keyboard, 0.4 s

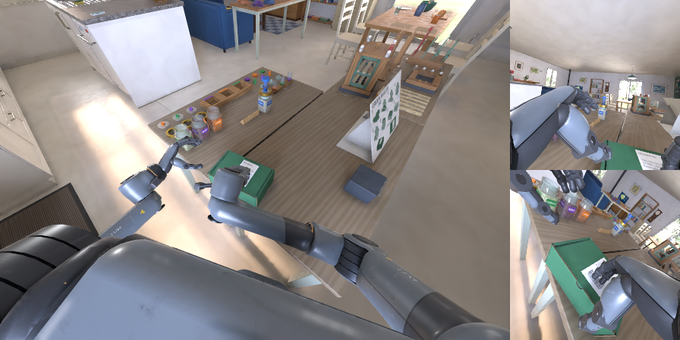R -69 556 332, 0 100 0, 14 0 99, 73, tips 17 2 123, 28 91 125, 6 91 125, -17 91 121. L -213 477 424, 79 47 40, 11 53 -84, 73, tips 16 -2 124, 28 -91 125, 6 -92 125, -17 -91 121. Base. Head 18 54. Camera 1483, 0 81 59, 100 0 0

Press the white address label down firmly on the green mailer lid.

R> d9 f9 s5 x1 L> x1
